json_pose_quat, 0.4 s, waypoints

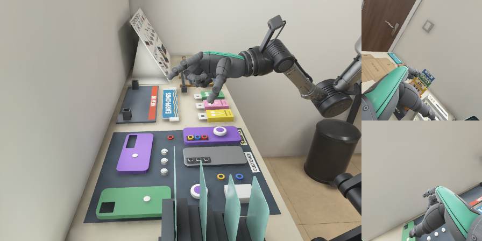R 550 -134 216, 65 63 -41, 75 -61 26, 64, tips 15 -7 124, 16 100 125, 6 43 74, -10 40 66, -21 40 59. L 397 436 240, 76 -60 -24, -63 -78 -3, 96, tips 15 12 123, 21 -106 124, 4 -106 125, -13 -107 122, -28 -104 102. Base. Camera 592 375 431, -3 -86 -51, -100 5 -1
{"right": {"position": [0.550, -0.134, 0.216], "rotation": [0.128, -0.725, -0.425, -0.526], "gripper": 0.064, "thumb": [0.015, -0.007, 0.124], "index": [0.016, 0.100, 0.125], "middle": [0.006, 0.043, 0.074], "ring": [-0.010, 0.040, 0.066], "little": [-0.021, 0.040, 0.059]}, "left": {"position": [0.397, 0.436, 0.240], "rotation": [0.193, 0.741, -0.271, 0.584], "gripper": 0.096, "thumb": [0.015, 0.012, 0.123], "index": [0.021, -0.106, 0.124], "middle": [0.004, -0.106, 0.125], "ring": [-0.013, -0.107, 0.122], "little": [-0.028, -0.104, 0.102]}, "base": [0.000, 0.000, 0.000]}

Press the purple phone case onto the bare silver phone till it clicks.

{"right": {"position": [0.590, -0.150, 0.171], "rotation": [0.059, -0.766, -0.532, -0.355], "index": [0.015, 0.100, 0.125], "middle": [0.006, 0.044, 0.075]}}
